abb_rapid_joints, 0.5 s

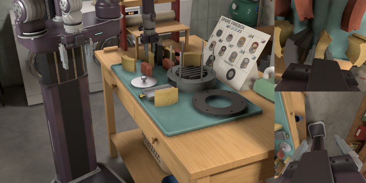R joints -13 6 24 124 0 25 13, 326 -125 304, 0 0 -100, 0 -100 0, 94. L joints 109 49 34 93 0 4 -123, -49 506 75, 0 0 -100, -24 -97 0, 31. Torso joints 916. Base. Camera 1483 -661 792, -74 51 -45, 59 81 -4
T_ROB_R: MoveAbsJ [-13.2,5.9,24.3,124.4,0.0,25.5,13.3], vmax, fine, tool0;
T_ROB_R: g_MoveTo 94.0;
T_ROB_L: MoveAbsJ [109.0,49.4,33.6,93.3,-0.3,3.8,-122.8], vmax, fine, tool0;
T_ROB_L: g_MoveTo 31.0;
Set_torso [915.7];
Set_base [0.0,0.0,0.0];

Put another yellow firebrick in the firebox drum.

T_ROB_R: MoveAbsJ [-13.1,5.1,25.7,123.6,0.0,25.6,13.1], vmax, fine, tool0;
T_ROB_L: MoveAbsJ [109.1,40.9,28.4,103.1,0.1,7.5,-123.4], vmax, fine, tool0;
T_ROB_L: g_MoveTo 0.1;
Set_base [0.0,-0.1,0.0];
